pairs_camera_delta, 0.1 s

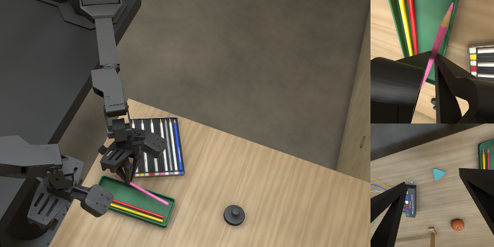R -263 183 1092, -14 59 80, 35 -73 59, 66. L -139 138 1309, 10 84 53, 43 -52 74, 7. Camera 1212, 11 -57 -81

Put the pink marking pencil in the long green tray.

R: position x=+0 y=+0 z=+0 | L: position x=-12 y=+21 z=-5 rotation rx=-0.5 ry=-5.7 rz=-6.6 grip=-3
